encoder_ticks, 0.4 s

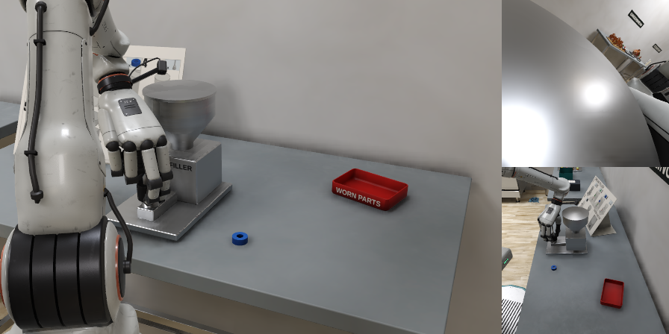R joints -47 26 92 -54 118 121, 423 289 79, 0 -1 -100, -34 -94 0, 41, tips 21 34 177, 34 96 178, 9 97 177, -14 57 93, -30 55 84. Torso joints 465. Base. Camera -225 -498 566, 71 58 -40, 64 -77 1
1508,2349,3099,1439,3389,3420,41,21,34,177,34,96,178,9,97,177,-14,57,93,-30,55,84,465,0,0,2048

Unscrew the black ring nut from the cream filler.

1515,2355,3091,1445,3401,3426,23,22,45,175,33,91,177,9,94,176,-14,58,90,-30,56,81,465,0,0,2048
